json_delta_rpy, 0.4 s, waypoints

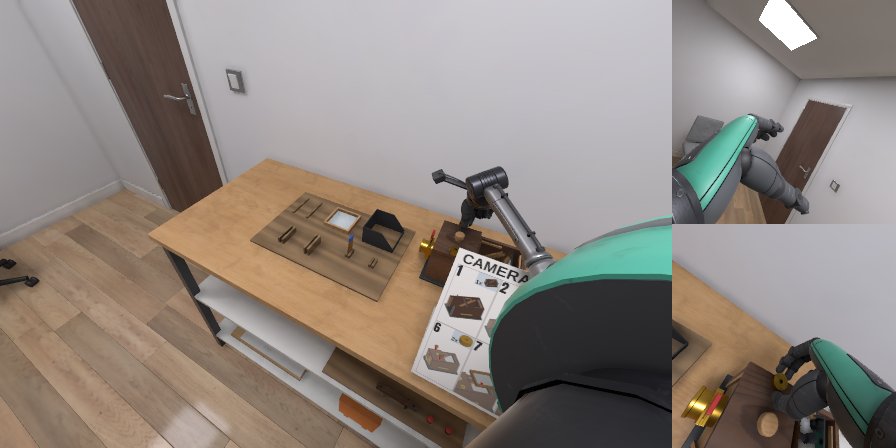R 411 -650 144, -2 0 -100, 45 -89 -2, 24, tips 14 27 124, 24 67 125, 6 65 125, -10 42 56, -22 42 51. L 380 459 682, 69 -71 -15, -69 -58 -44, 96, tips 15 12 123, 21 -106 124, 4 -106 125, -13 -107 122, -28 -104 102. Base. Head -30 41. Camera 75 -42 668, 65 -37 -66, -50 -87 0

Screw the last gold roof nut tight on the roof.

{"right": {"position": {"x": 1.9, "y": -0.2, "z": 1.8}, "rotation": {"roll": 0.5, "pitch": -1.1, "yaw": 47.5}, "grip": 0.29, "thumb": {"thumb_x": 1.0, "thumb_y": -1.0, "thumb_z": 0.5}, "index": {"index_x": 0.0, "index_y": 0.4, "index_z": 0.0}, "middle": {"middle_x": 1.0, "middle_y": 3.3, "middle_z": 1.0}, "ring": {"ring_x": 0.1, "ring_y": -1.5, "ring_z": 7.4}, "little": {"little_x": 0.2, "little_y": -2.4, "little_z": 6.3}}, "left": {"position": {"x": 0.3, "y": 0.1, "z": -0.2}}, "base": {"forward": 0.0, "left": 0.1, "turn_left": 0.0}, "head": {"pan": 0.1, "tilt": -0.1}}
